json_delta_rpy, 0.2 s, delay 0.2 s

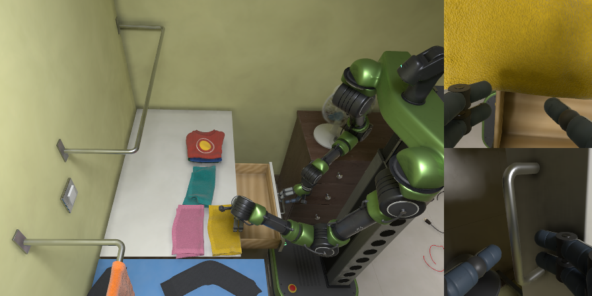R 240 -160 715, 63 0 -77, 77 -1 63, 32, tips 0 -25 145, 12 24 146, -12 24 146. L 513 48 859, 0 0 -100, 0 -100 0, 50, tips 0 34 145, 12 -33 147, -12 -33 146. Base. Camera 649 731 2075, -5 -68 -73, -100 2 5

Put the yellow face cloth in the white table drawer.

{"right": {"position": {"x": 0.8, "y": -6.7, "z": 17.8}, "rotation": {"roll": 0.9, "pitch": 0.1, "yaw": -1.0}, "grip": 0.26}, "left": {"grip": 0.40}}
